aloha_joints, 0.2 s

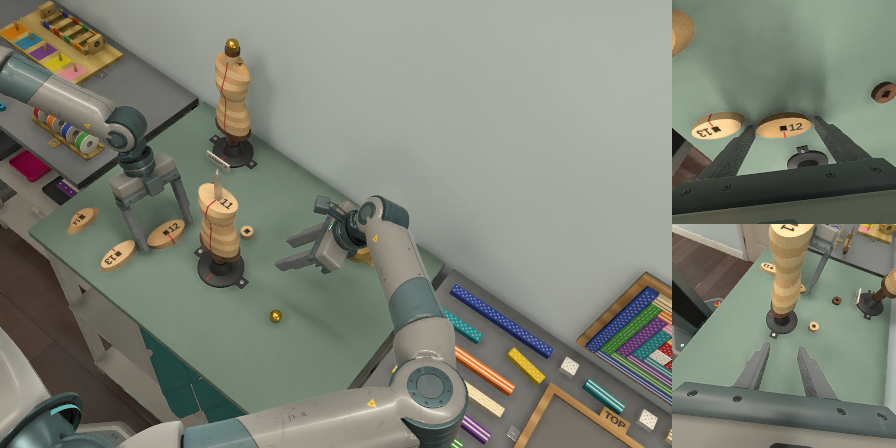R joints 95 42 -102 91 -51 64 -70, 612 -124 136, -18 58 -80, 95 30 0, 48. L joints 91 46 -109 111 -83 54 142, 540 151 17, -5 -37 -93, 99 -14 0, 104. Torso joints 657. Base. Camera 51 -503 1199, 52 27 -81, 60 -79 13
[1.583, 0.802, -1.908, 1.941, -1.445, 0.944, 2.471, 0.81, 1.662, 0.730, -1.788, 1.592, -0.898, 1.118, -1.216, 0.38, 0.657, 0.000, 0.000, 0.000]

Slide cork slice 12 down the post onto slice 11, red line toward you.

[1.595, 0.802, -1.914, 1.945, -1.437, 0.943, 2.472, 0.81, 1.667, 0.730, -1.786, 1.593, -0.895, 1.122, -1.213, 0.38, 0.654, 0.000, 0.000, 0.000]
